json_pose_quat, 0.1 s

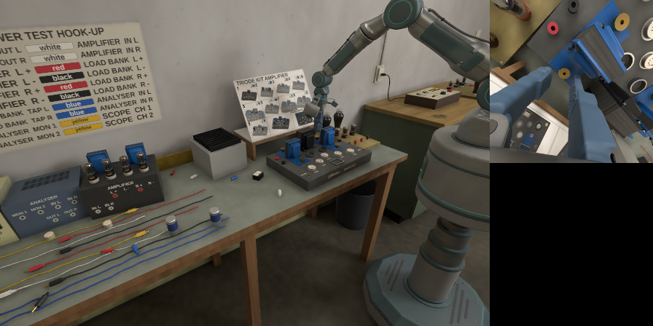R 649 13 103, -1 7 -100, -26 96 7, 33. Base. Camera 107 1128 589, 61 -63 -49, -74 -67 -7
{"arm": {"position": [0.649, 0.013, 0.103], "rotation": [0.000, -0.133, 0.991, 0.033], "gripper": 0.033}, "base": [0.000, 0.000, 0.000]}

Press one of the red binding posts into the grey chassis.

{"arm": {"position": [0.642, 0.005, 0.147], "rotation": [0.001, -0.090, 0.995, 0.033]}}
